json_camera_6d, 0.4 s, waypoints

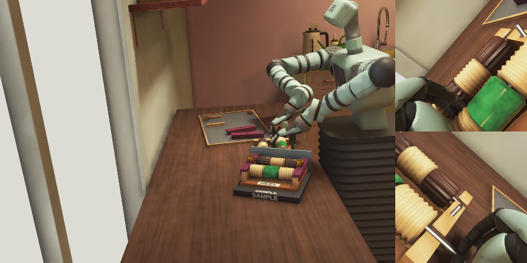R 338 32 1732, 7 98 19, -99 5 12, 0, tips 15 32 90, 16 46 91, 6 38 53. L 320 74 1578, -9 94 33, 99 13 -8, 53, tips 13 -6 105, 18 -72 105, 3 -72 105. Base. Camera 625, -8 -95 -31
{"right": {"position": [0.338, 0.032, 1.732], "rotation": [-0.103, 0.199, -0.975, -0.992, 0.050, 0.115], "gripper": 0.000, "thumb": [0.015, 0.032, 0.090], "index": [0.016, 0.046, 0.091], "middle": [0.006, 0.038, 0.053]}, "left": {"position": [0.320, 0.074, 1.578], "rotation": [0.114, -0.323, 0.940, 0.989, 0.126, -0.077], "gripper": 0.053, "thumb": [0.013, -0.006, 0.105], "index": [0.018, -0.072, 0.105], "middle": [0.003, -0.072, 0.105]}, "base": [0.000, 0.000, 0.000]}

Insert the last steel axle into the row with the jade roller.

{"right": {"position": [0.338, 0.036, 1.724], "rotation": [-0.101, 0.204, -0.974, -0.992, 0.049, 0.113], "gripper": 0.000, "thumb": [0.017, 0.046, 0.082], "index": [0.020, 0.030, 0.077], "middle": [0.006, 0.038, 0.052]}, "left": {"position": [0.320, 0.074, 1.577], "rotation": [0.115, -0.323, 0.939, 0.989, 0.126, -0.077], "gripper": 0.052, "thumb": [0.013, -0.007, 0.105], "index": [0.018, -0.072, 0.105], "middle": [0.003, -0.071, 0.105]}, "base": [0.000, 0.000, 0.000]}
